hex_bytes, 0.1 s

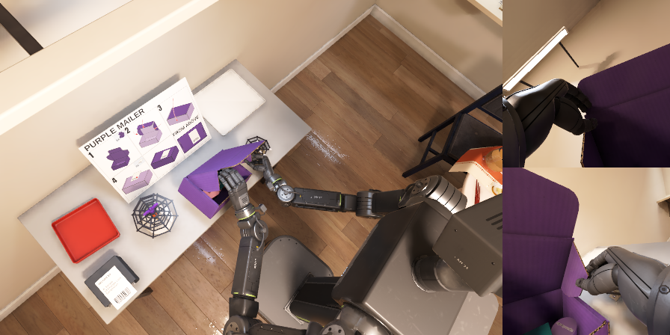R 150 1082 429, -90 33 30, 26 -16 95, 0, tips 17 34 104, 18 48 106, 4 39 103, -10 39 101, -22 40 91. L 62 922 314, -61 24 75, -4 94 -33, 20, tips 12 -23 104, 18 -56 105, 3 -56 106, -10 -56 102, -24 -57 92. Base. Camera 1194, 14 93 34, 99 -15 0

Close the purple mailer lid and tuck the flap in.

800800800800800800FEB80080080080080080080080080080080080080080080080180180A800800800BEB800800800800800800800800800800800800800800800800800800
